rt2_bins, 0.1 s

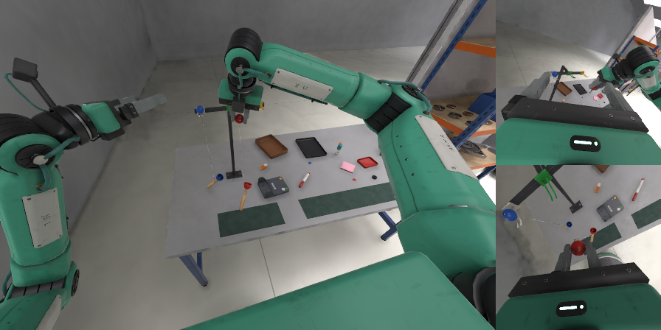R 628 -126 1310, 37 -1 -93, -38 -92 -14, 28. L 573 107 1421, 71 -70 -7, -66 -71 25, 110. Camera 135 -21 1599, 69 -18 -70, -26 -97 0

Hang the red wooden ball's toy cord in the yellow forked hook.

0 138 115 128 129 128 126 255 128 128 128 128 128 128 0
